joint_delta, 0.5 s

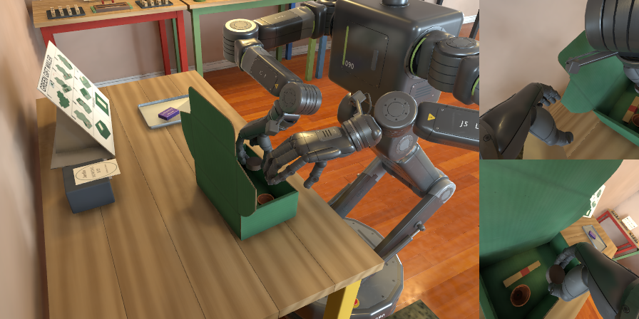R joints 90 -3 -97 90 67 -114 146, 422 41 905, 0 0 -100, 57 -82 0, 37, tips 15 19 124, 24 70 126, 6 72 125, -10 43 56, -22 42 51. L joints 85 82 -83 133 45 -42 52, 452 247 1010, 37 -14 -92, -86 31 -40, 73, tips 15 -3 124, 21 -91 126, 4 -91 125, -13 -91 122, -27 -92 108. Torso joints 279. Base. Camera 783 714 1463, -35 -73 -59, -90 43 -1

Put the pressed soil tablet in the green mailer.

R396496476459395529490485t501515497i499493498m500493498r500500500l501500500 L501501501500502499499499t500500500i500500500m500500500r500500500l500499500 B500500500
